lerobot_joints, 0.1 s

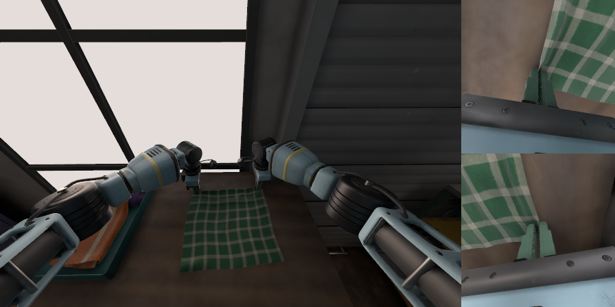R joints 97 8 -80 41 74 -82 -62, 643 -123 13, -1 1 -100, 100 10 -1, 7. L joints 94 17 -79 58 72 -85 -45, 615 148 13, -1 0 -100, -100 -9 1, 2. Torso joints 431. Base. Head 0 38. Camera 186 0 554, 79 0 -61, 0 -100 0
{"right_j1.pos": 96.7, "right_j2.pos": 7.6, "right_j3.pos": -80.1, "right_j4.pos": 41.1, "right_j5.pos": 73.9, "right_j6.pos": -82.5, "right_j7.pos": -62.4, "right_grip.pos": 7, "left_j1.pos": 94.2, "left_j2.pos": 17.1, "left_j3.pos": -78.7, "left_j4.pos": 57.8, "left_j5.pos": 71.7, "left_j6.pos": -84.8, "left_j7.pos": -44.8, "left_grip.pos": 2, "t1.pos": 431.3, "forward.pos": 0.0, "left.pos": 0.0, "turn_left.pos": 0.0, "pan.pos": 0.1, "tilt.pos": 37.9}

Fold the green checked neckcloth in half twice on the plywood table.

{"right_j1.pos": 98.4, "right_j2.pos": 8.8, "right_j3.pos": -81.9, "right_j4.pos": 43.5, "right_j5.pos": 76.3, "right_j6.pos": -83.4, "right_j7.pos": -61.0, "right_grip.pos": 7, "left_j1.pos": 95.1, "left_j2.pos": 17.7, "left_j3.pos": -78.4, "left_j4.pos": 59.4, "left_j5.pos": 72.3, "left_j6.pos": -86.5, "left_j7.pos": -44.1, "left_grip.pos": 0, "t1.pos": 430.8, "forward.pos": 0.0, "left.pos": 0.1, "turn_left.pos": 0.0, "pan.pos": 0.1, "tilt.pos": 37.9}
